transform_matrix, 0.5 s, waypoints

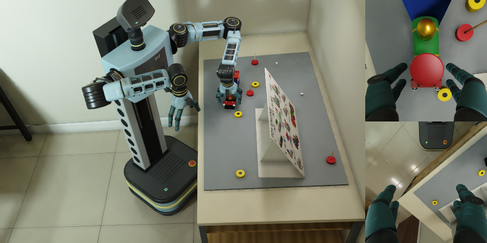R 433 -130 1075, 0 0 -100, 0 100 0, 112, tips 19 -66 131, 19 66 131, -19 66 131, -19 -66 131. L 364 249 837, -10 18 -98, 88 48 0, 74, tips 19 46 131, 19 -44 131, -19 -50 131, -19 50 131. Base. Camera 1274 -860 2213, -53 45 -72, 74 66 -13
right matrix: -1.000 0.000 -0.002 0.433 0.000 1.000 -0.001 -0.130 0.002 -0.001 -1.000 1.075; gripper: 0.112; thumb: 0.019 -0.066 0.131; index: 0.019 0.066 0.131; middle: -0.019 0.066 0.131; ring: -0.019 -0.066 0.131
left matrix: -0.471 0.876 -0.099 0.364 0.857 0.482 0.185 0.249 0.210 0.002 -0.978 0.837; gripper: 0.074; thumb: 0.019 0.046 0.131; index: 0.019 -0.044 0.131; middle: -0.019 -0.050 0.131; ring: -0.019 0.050 0.131
base: 0.000 0.000 0.000

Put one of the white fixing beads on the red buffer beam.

right matrix: -1.000 0.000 -0.001 0.433 0.000 1.000 -0.001 -0.130 0.001 -0.001 -1.000 1.075
left matrix: -0.471 0.877 -0.095 0.364 0.858 0.480 0.183 0.248 0.206 0.005 -0.978 0.851; gripper: 0.080; thumb: 0.019 0.048 0.131; index: 0.019 -0.049 0.131; middle: -0.019 -0.048 0.131; ring: -0.019 0.049 0.131
